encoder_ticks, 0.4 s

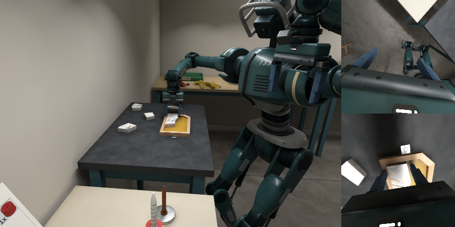R joints 90 78 -101 125 -97 81 -19, 347 -323 33, 0 0 -100, -92 40 0, 63. L joints 151 75 -111 119 -57 115 -131, 292 334 308, 0 0 -100, 0 -100 0, 110. Torso joints 402. Base. Camera 784 723 444, -35 -87 -34, -93 37 1
3072,2935,893,3471,950,2965,1836,63,3764,2905,787,3407,1402,3358,557,110,402,0,0,2048

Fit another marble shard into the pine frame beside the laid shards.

3075,2936,897,3473,955,2971,1835,60,3765,2905,787,3407,1402,3358,557,110,402,0,0,2048
